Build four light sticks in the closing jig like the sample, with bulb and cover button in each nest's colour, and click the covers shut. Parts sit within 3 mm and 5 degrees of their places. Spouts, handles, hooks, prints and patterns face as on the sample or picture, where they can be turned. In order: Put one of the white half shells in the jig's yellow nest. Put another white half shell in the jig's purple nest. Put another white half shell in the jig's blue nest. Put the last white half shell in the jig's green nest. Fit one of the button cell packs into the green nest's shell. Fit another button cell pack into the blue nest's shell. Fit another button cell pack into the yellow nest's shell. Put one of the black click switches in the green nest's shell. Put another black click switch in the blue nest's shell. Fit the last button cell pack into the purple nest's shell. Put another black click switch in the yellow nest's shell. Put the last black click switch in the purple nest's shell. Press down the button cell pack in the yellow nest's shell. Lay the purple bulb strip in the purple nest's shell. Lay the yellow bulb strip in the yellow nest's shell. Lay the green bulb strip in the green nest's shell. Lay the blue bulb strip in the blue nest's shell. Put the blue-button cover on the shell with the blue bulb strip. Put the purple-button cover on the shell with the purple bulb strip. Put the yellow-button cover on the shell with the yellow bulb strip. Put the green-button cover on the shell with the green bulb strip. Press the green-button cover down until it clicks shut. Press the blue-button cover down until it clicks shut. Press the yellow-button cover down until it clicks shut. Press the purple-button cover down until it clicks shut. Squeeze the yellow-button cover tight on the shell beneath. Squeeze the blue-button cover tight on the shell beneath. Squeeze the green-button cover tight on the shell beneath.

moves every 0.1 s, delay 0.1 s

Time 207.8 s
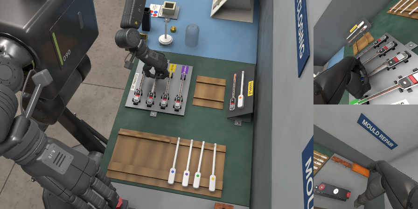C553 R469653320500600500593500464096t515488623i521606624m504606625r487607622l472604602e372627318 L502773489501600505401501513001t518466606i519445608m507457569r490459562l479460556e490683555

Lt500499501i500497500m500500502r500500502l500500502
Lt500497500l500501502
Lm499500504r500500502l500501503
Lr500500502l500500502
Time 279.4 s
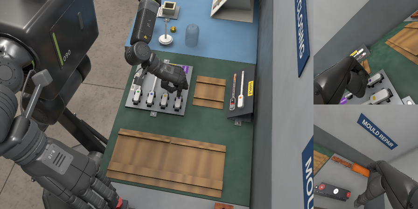C553 R469653320500600500593500464096t515488623i521606624m504606625r487607622l472604602e372628318 L522762460524597495405524519000t521456581i517453624m506456574r490460566l478461560e498696541

Lt495542541i504452501m499459547l501500500
Lt495552525i505461498m501445537
Lt497537507i506472495m501451517
Lt499520498i504484496m501472503
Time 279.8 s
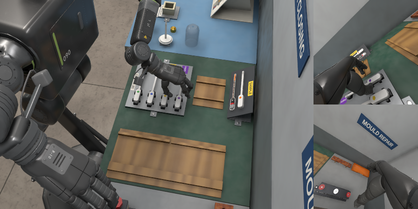C553 R469653320500600500593500464096t515488623i521606624m504606625r487607622l472604602e372628318 L522762460524597495405524519061t516492625i520410628m505422623r490460566l478461560e498696541

hold
hold
hold
L501500501
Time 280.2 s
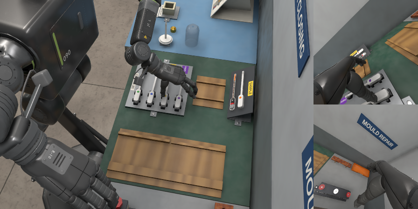C553 R469653320500600500593500464096t515488623i521606624m504606625r487607622l472604602e372628318 L522762460524597495405524519096t515511623i524395625m506394626r490460566l478461560e498696541

Lt500498501i500501501
Lt500488501i500506501m500506499
L500500500500500501500t500483502i500511501m500511500
L501500500500500502500i500514501m500512500
L501499499500500503500t500489500i500512500m500512500
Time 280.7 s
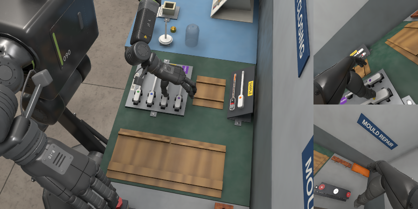C553 R469653320500600500593500464096t515488623i521606624m504606625r487607622l472604602e372628318 L521762460523597495405524519081t515499625i524403626m506402625r490460566l478461560e498696541

L502499499501500504500t500490500i500511500m500512500
L501500498501500504500t500490500i500511500m500512500
L502500498501500504500t500490500i500511500m500512500
L501500499501500505500t500491500i500511500m500512500
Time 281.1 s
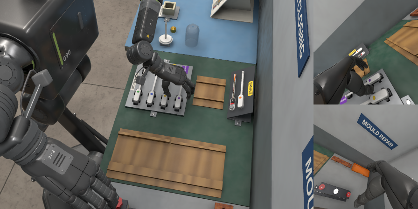C553 R469653320500600500593500464096t515488623i521606624m504606625r487607622l472604602e372628318 L521762459518598496404519519054t515487625i524418626m506417625r490460566l478461560e499695541

L502499499501500505500t500492500i500512500m500512500
L502499499501500505500t500492500i500506500m500505500
L502500498501500504500t500496500i500505500m500505500
L501501499500499504500t500499500m500501500e506497497
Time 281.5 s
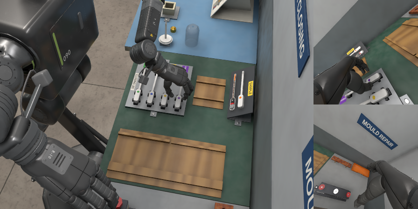C553 R469653320500600500593500464096t515488623i521606624m504606625r487607622l472604602e372628318 L522762459513599498403513519034t515478625i524430626m506429625r490460566l478461560e500695541

L501503499500499505500t500495498i500505499m500505499r500500499l501499498e505497497
L502505500501500505500t500499500i500501500m500502500r500499500l501500500
L502507499501500504500t500499500r500500501
L501507500501500503500r500500501l500500501
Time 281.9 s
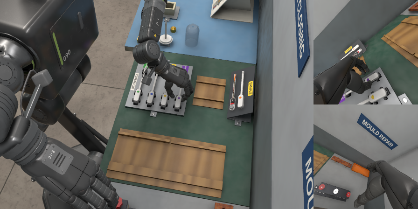C553 R469653320500600500593500464096t515488623i521606624m504606625r487607622l472604602e372627318 L522763458506600498402507519026t515474624i524433625m506432625r490460565l479461559e502694540

L501505500i500499500
L501503500
hold
hold
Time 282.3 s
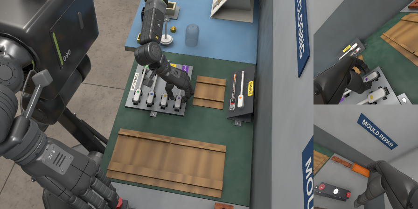C553 R469653320500600500593500464096t515488623i521606624m504606625r487607622l472604602e372627318 L522766458504600499402504519028t515475625i524432626m506432625r490460566l479461560e502694539

hold
L501503500
L501505500
L500507500
L500507500
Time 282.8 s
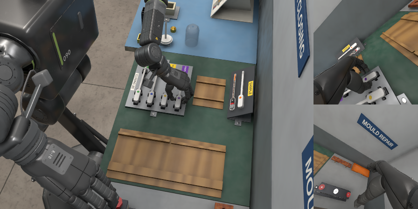C553 R469653320500600500593500464096t515488623i521606624m504606625r487607622l472604602e372627318 L522767458504600499402504519028t515475625i524432626m506432625r490460566l479461560e502695539

L501507500
L501505501
L501503501
L501501500500500501500
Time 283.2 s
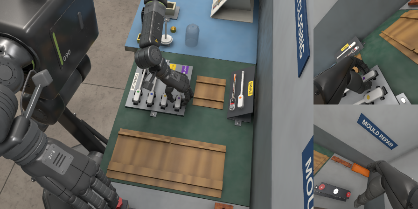C553 R469653320500600500593500464096t515488623i521606624m504606625r487607622l472604602e372627318 L522770458504600499402504519028t515475625i524432626m506432625r490460566l479461560e501696538

L501500500
Lt500496500i500503500m500503500
Lt500494500i500506500m500505500
Lm500505500
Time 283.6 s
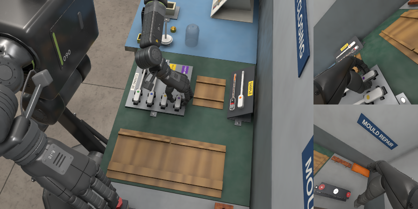C553 R469653320500600500593500464096t515488623i521606624m504606625r487607622l472604602e372627318 L522770458503600499402503519025t515473625i524433626m506433625r490460566l479461560e501696538

Lt500495500m501500500
Lt500495500i500499500
Lt500497499i500503499m500502499
Lt501496498i499504499m500504499r500500498l500500498
Lr500500497
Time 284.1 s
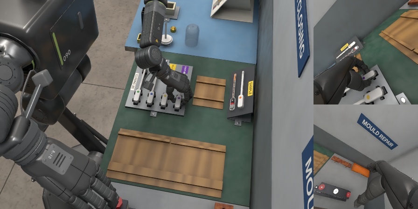C553 R469653320500600500593500464096t515488623i521606624m504606625r487607622l472604602e372627318 L522770458503600499402503519018t515468625i524436626m507434626r490460566l479461560e501696538

Lt500496499l501500497
Lr500500497
Ll501499498
hold
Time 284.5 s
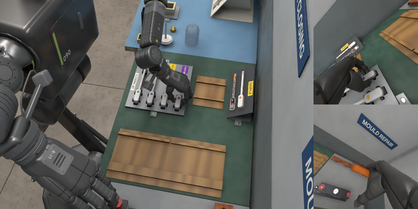C553 R469653320500600500593500464096t515488623i521606624m504606625r487607622l472604602e372627318 L522770458503600499402503519017t515469624i523437625m507437625r490460563l479461557e501696538

Lt501495499r500499498l500499498
hold
L501500501499500500500
L501499501497500500500
L501497501496500501500
L501496501495500501500
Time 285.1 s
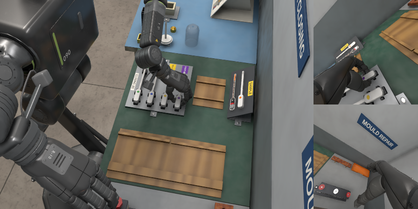C553 R469653320500600500593500464096t515488623i521606624m504606625r487607622l472604602e372627318 L522770458503600499402504519017t515468624i523437625m507437625r490459560l479460555e501696539

L501496501496500501500i500503499
L501497501497500501500
hold
hold
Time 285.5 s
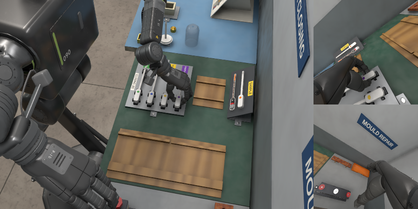C553 R469653320500600500593500464096t515488623i521606624m504606625r487607622l472604602e372627318 L522768458502600493402503519017t515468624i524437625m507437625r490459560l479460555e500694541

Lt500494498r500499499
Ll500500499
Lm499503499
hold
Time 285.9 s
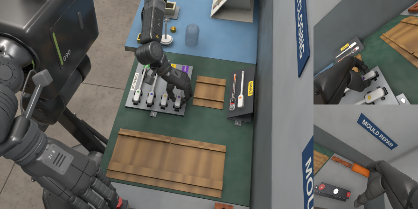C553 R469653320500600500593500464096t515488623i521606624m504606625r487607622l472604602e372627318 L522768458502600492402503519016t515468624i524437625m507437625r490459560l479460555e500693541

hold
L500501500
L500502500501500500500
L501503500
L501503500502500500500t500496499m500502499
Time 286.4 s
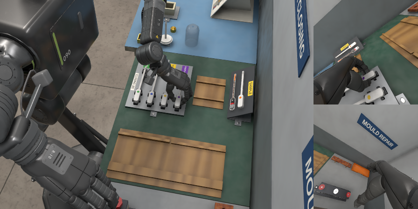C553 R469653320500600500593500464096t515488623i521606624m504606625r487607622l472604602e372627318 L522769458502600492402503519016t515468624i524437625m506437625r490458559l478460554e500694541

L501503500t500499500i500501500m500501500
Lt500501500i500499500m500499500
L501501501501500499500t500501500i500498500m500498500
L501500501t500501500i500497500m500497500
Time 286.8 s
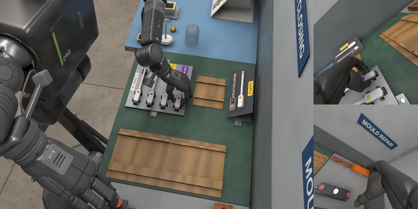C553 R469653320500600500593500464096t515488623i521606624m504606625r487607622l472604602e372627318 L522769458502600494402503519018t514469624i524437625m506437625r490458559l478460554e500695540

L501497500502500500500t500502500i500497500m500497500
L500494500502500500500t500503500i500497500m500496501
L499492500503500500500t500503500i500497500m500497500r500500501l500500501
L496491501503500500500t501503500r500500502l500500502
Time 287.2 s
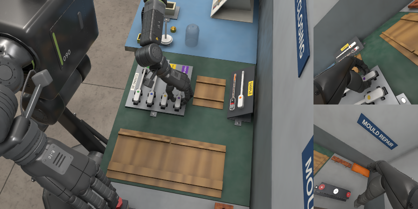C553 R469653320500600500593500464096t515488623i521606624m504606625r487607622l472604602e372627318 L522769458503600496402503519023t514471624i524434625m506433625r490458559l478460554e501695540

L489492502i500499500r500500503
L481495504r500500503l500500502e498500502
L476499505
L476502505r500500502l500500502
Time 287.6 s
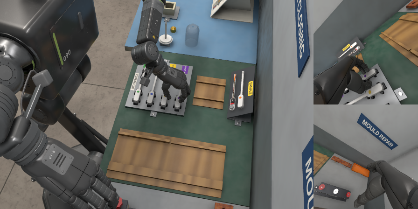C553 R469653320500600500593500464096t515488623i521606624m504606625r487607622l472604602e372627318 L517766459503600499402503519028t515474624i524432625m506432625r490458562l478460556e500695540

L481504505500500500500
L489506503r500500502l500500502
L495507501r500501501
L499508500t500498500i500503500m500502500r500501502l501501502
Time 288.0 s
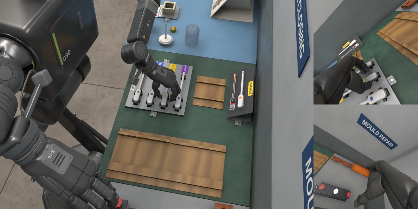C553 R469653320500600500593500464096t515488623i521606624m504606625r487607622l472604602e372628318 L509767461503600499402504519028t515474624i524432625m506432625r490458564l478460558e498697541

L501506500t500495500i500505500m500504500
L501504501i500505500
L501502501t500496500i500505500m500504500
Lt500496500i500505500m500504500
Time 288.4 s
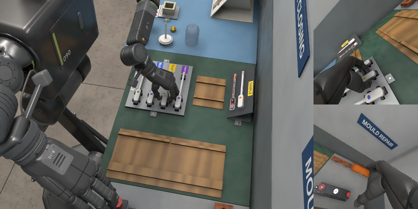C553 R469653320500600500593500464096t515488623i521606624m504606625r487607622l472604602e372628318 L509769461503600499402503519022t515471624i524435625m506434625r490459566l479461560e497698540

Lt500499500i500501500m500504500
Lt500501500m500505500
Lm500505500
Lt500497499i500503499m500501499
L500500501498500501500t500492498i499505499m500503498r500500498l500500498
